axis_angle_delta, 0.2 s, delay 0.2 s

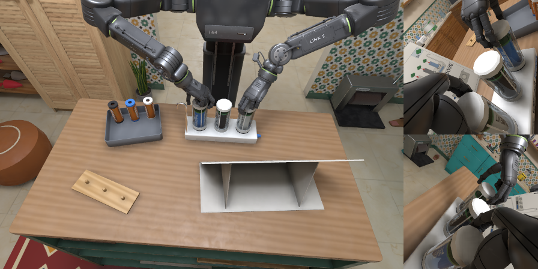R 426 -96 167, 0 -2 -100, 6 100 -2, 61, tips 13 2 105, 20 76 106, 5 76 105, -8 34 55, -18 33 49. L 421 83 166, -2 1 -100, -76 65 2, 62, tips 13 -2 104, 20 -76 105, 5 -76 106, -8 -34 55, -18 -33 49. Base. Camera 1013 -55 775, -59 -3 -80, -7 100 2

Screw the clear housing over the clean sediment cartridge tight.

right position: -0.1 0.1 0.0; rotation: 0.01 0.01 1.00 57.4; gripper: 6.1; thumb: 0.0 -0.1 0.0; index: 0.0 0.1 0.0; middle: 0.0 0.0 0.0; little: 0.0 0.0 0.0
left position: 0.3 -0.1 0.2; rotation: 0.00 -0.02 1.00 57.1; thumb: 0.0 0.0 0.0; index: 0.0 0.0 0.0; middle: 0.0 0.0 0.0; ring: 0.0 0.0 0.0; little: 0.0 0.0 0.0
base: 0.0 0.0 0.0
